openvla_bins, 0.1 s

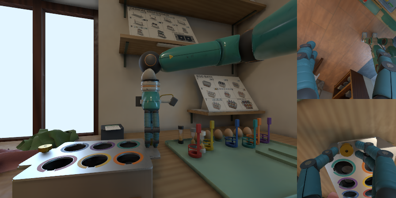R 7 124 385, 0 100 0, 6 0 -100, 36, tips 0 -27 145, 12 26 147, -12 26 146. L -428 -8 -330, 0 100 0, 70 0 72, 126, tips 0 75 145, 12 -74 147, -12 -74 147. Base. Head -46 0. Camera 234, 0 -100 0

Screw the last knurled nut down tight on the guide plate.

128 128 128 128 85 128 73 128 128 128 128 128 128 128 128 128 128 128 128 128 128 128 255 128 128 128 128 128 128 128 128 128 128 128 128 128 128
